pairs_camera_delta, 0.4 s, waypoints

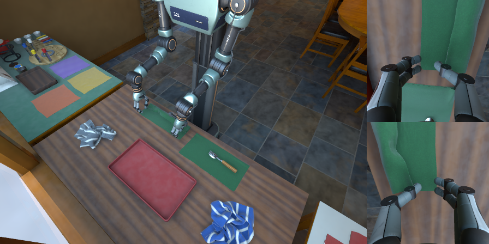R -271 -90 1219, 6 70 71, -62 58 -53, 26, tips 0 -22 146, 12 21 147, -12 21 147. L -30 60 1102, -14 57 81, 62 -59 52, 26, tips 0 22 146, 12 -21 147, -12 -21 147. Base. Camera 1724, 0 -62 -78

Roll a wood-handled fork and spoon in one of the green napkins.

R: position x=+5 y=+12 z=+23 rotation rx=+0.4 ry=-0.8 rz=+0.6 grip=-1 thumb thumb_x=+0 thumb_y=+0 thumb_z=+0 index index_x=+0 index_y=+0 index_z=+0 middle middle_x=+0 middle_y=+0 middle_z=+0 | L: position x=+6 y=+9 z=+24 rotation rx=-1.2 ry=+1.1 rz=-0.3 grip=-1 index index_x=+0 index_y=+1 index_z=+0 middle middle_x=+0 middle_y=+0 middle_z=+0
